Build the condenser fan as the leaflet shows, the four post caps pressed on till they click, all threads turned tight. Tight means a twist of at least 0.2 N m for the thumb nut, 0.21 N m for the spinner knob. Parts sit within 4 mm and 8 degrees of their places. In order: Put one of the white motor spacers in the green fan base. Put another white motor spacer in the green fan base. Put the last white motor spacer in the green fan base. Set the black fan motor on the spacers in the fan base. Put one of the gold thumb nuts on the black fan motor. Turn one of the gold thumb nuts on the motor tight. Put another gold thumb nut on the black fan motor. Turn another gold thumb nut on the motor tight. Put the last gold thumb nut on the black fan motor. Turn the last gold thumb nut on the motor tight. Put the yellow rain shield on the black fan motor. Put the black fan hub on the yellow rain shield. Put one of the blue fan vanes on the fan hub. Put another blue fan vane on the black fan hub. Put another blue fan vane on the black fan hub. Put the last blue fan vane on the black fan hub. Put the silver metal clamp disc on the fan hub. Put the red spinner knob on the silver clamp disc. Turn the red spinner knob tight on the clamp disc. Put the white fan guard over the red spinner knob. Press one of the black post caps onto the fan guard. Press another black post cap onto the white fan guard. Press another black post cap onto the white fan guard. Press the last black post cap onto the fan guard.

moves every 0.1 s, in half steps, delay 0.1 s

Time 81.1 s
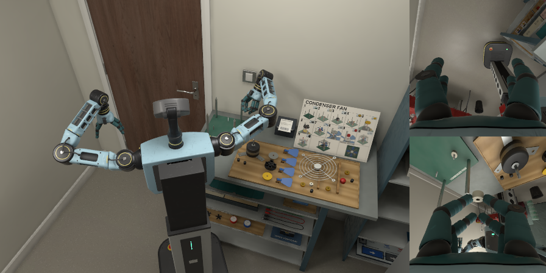C543 R539803632453581465558499419015t519485631i519516631m481509628r481491629e560767575 L355784568500600500597500523112t519566631i519434631m481434631r481566631e323764507

B524550541
B521543535
B517534528
Ri501492497 B512523520
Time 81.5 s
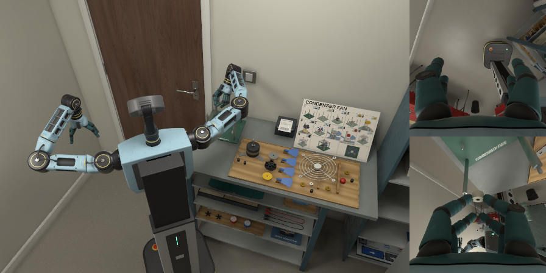C543 R503802645458582461567499425015t519485631i519516631m481509628r481491629e532767590 L327785561500600500594500533112t519566631i519434631m481434631r481566631e303764498

Ri501492497 B506512510
Ri501492497
Ri501493497
Ri501493497
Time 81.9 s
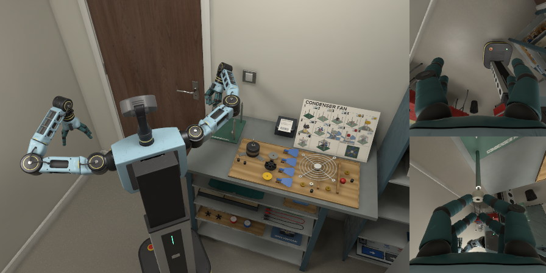C543 R499803646458581460568499427015t519485631i519516631m481509628r481490629e527767592 L324784559500600500594500534112t519566631i519434631m481434631r481566631e300764496

Ri501492497
Ri501492497
Ri501492498
Ri501492498
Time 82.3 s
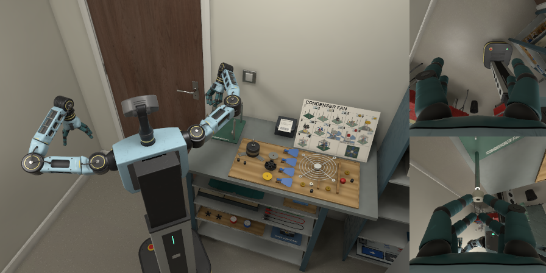C543 R498803647458581460568499427015t519485631i519516631m481509628r481490629e527767592 L324785560500600500594500534112t519566631i519434631m481434631r481566631e300764496

Ri501492498
Ri501492497
Ri501492497
Ri501492497
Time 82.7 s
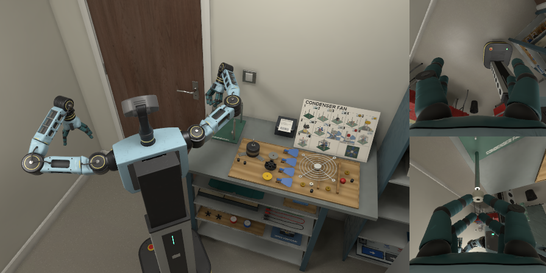C543 R499803646458581460568499427015t519485631i519516631m481509628r481490629e527767592 L324784560500600500594500534112t519566631i519434631m481434631r481566631e300764496

Ri502492497
Ri502492497
R501512498i502492497
R502532501i502492497
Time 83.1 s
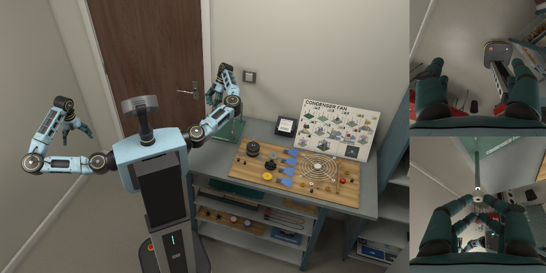C543 R499803646458581460568499427015t519485631i519516631m481509628r481490629e527767592 L324785560500600500594500534112t519566631i519434631m481434631r481566631e300764496

R501564503i502492497
R502592505i502492497
R502608505t499505498i502492497
R503610503t499506498i502491497m500498500r500501500
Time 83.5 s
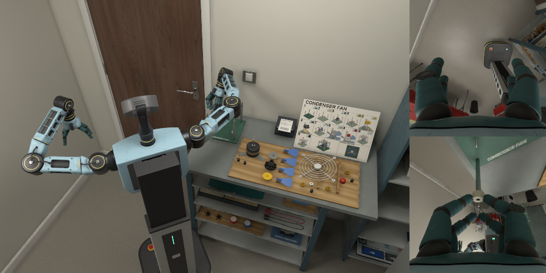C543 R499816648458581460568499427015t519485631i519516631m481509628r481490629e527771593 L324785560500600500594500534112t519566631i519434631m481434631r481566631e300764496

R502606501t499507497i502489496m500497499r500503499
R500602500t500508497i502487495m500495498r500505498
R501592498t500509496i502485494m500495497r500505497
R501580498503502499500t500509496i502484493m500494497r500506497
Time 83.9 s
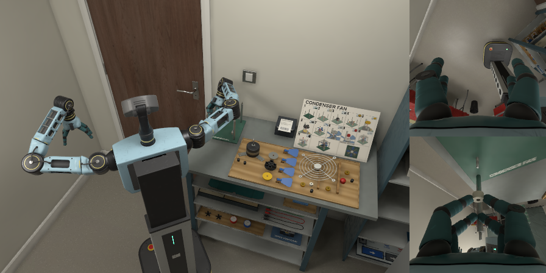C543 R499833648458581459568499427014t518486631i519516631m481506628r481493628e525776595 L324784560500600500594500534112t519566631i519434631m481434631r481566631e300764496

R501558498t500510496i501483493r500506497
Ri501483493
Ri501483493
Rt500506498i501488496m500499500r500501500
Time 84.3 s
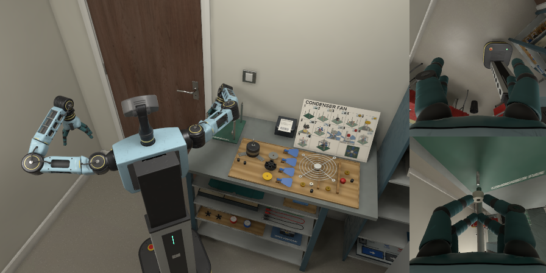C543 R499841648458581460568499426014t518486630i519516631m481506627r481493627e524778595 L324784560500600500594500534112t519566631i519434631m481434631r481566631e300764496

Rt500503499i501492497m500503501r500497501
Ri501492497
Ri501492497
Ri501492498
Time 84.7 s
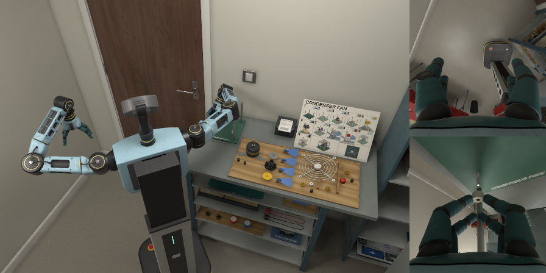C543 R499841648458582460567499426015t518485631i519516631m481508628r481491628e524778595 L324785560500600500594500534112t519566631i519434631m481434631r481566631e300764496

hold
hold
hold
R502510496502500501500
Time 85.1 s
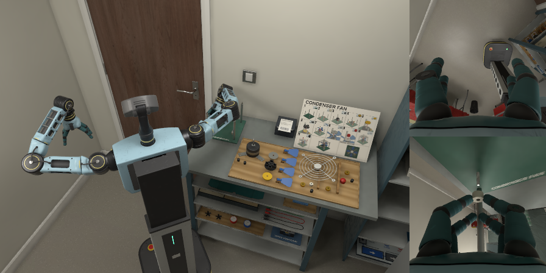C543 R499841648458582461567499426015t518485631i519516631m481509628r481491628e524778595 L324785560500600500594500534112t519566631i519434631m481434631r481566631e300764496

R503518497
R503524497
R501522498
R501520498503502499500
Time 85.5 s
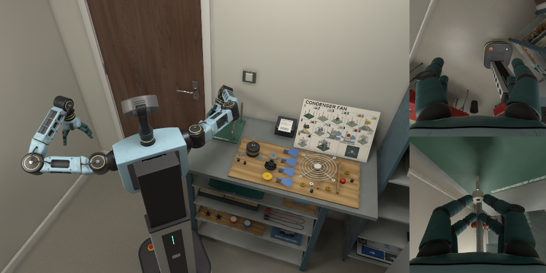C543 R500844648457582461568500426015t518485631i519516631m481509628r481491628e524779596 L324784560500600500594500534112t519566631i519434631m481434631r481566631e300764496

R501516498
R502514496
R501510498
hold
